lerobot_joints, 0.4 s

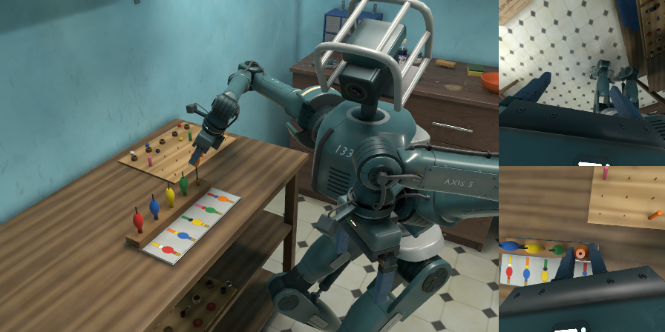R joints 108 74 -98 135 -109 96 93, 397 -326 129, 41 -28 -87, -56 -83 0, 27. L joints 25 127 1 117 133 -98 22, 270 379 281, 0 0 -100, 0 -100 0, 110. Torso joints 243. Base. Camera 611 828 822, -27 -80 -53, -94 33 -2
{"right_j1.pos": 108.2, "right_j2.pos": 74.0, "right_j3.pos": -97.6, "right_j4.pos": 135.4, "right_j5.pos": -109.4, "right_j6.pos": 95.6, "right_j7.pos": 92.7, "right_grip.pos": 24, "left_j1.pos": 24.6, "left_j2.pos": 126.6, "left_j3.pos": 1.1, "left_j4.pos": 117.2, "left_j5.pos": 133.2, "left_j6.pos": -97.7, "left_j7.pos": 22.5, "left_grip.pos": 100, "t1.pos": 243.4, "forward.pos": 0.0, "left.pos": 0.0, "turn_left.pos": 0.0}

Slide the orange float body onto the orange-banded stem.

{"right_j1.pos": 101.5, "right_j2.pos": 74.5, "right_j3.pos": -101.2, "right_j4.pos": 136.4, "right_j5.pos": -117.7, "right_j6.pos": 90.8, "right_j7.pos": 95.7, "right_grip.pos": 0, "left_j1.pos": 24.6, "left_j2.pos": 126.6, "left_j3.pos": 1.1, "left_j4.pos": 117.2, "left_j5.pos": 133.2, "left_j6.pos": -97.7, "left_j7.pos": 22.5, "left_grip.pos": 100, "t1.pos": 243.4, "forward.pos": -0.2, "left.pos": -0.1, "turn_left.pos": 0.0}
